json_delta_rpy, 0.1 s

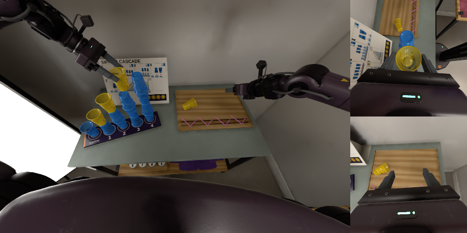R 601 -259 1005, 69 17 -70, 23 -97 -2, 77. L 517 276 1130, 9 -61 -79, -99 -14 0, 68. Base. Camera 127 7 1419, 56 5 -83, 9 -100 0

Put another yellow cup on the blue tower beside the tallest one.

{"left": {"position": {"x": -2.9, "y": 1.9, "z": -5.6}}}
